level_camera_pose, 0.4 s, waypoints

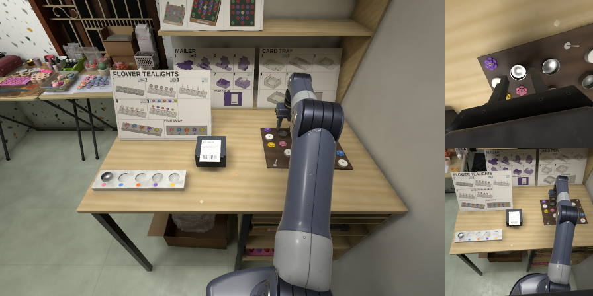R 278 572 701, 0 99 10, 100 0 0, 47. Base. Head -6 45. Camera 632, 0 71 71, 100 0 0
R570643425500599510600500500047 B500500500 E500500

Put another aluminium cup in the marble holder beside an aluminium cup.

R569651425500599510600500500047
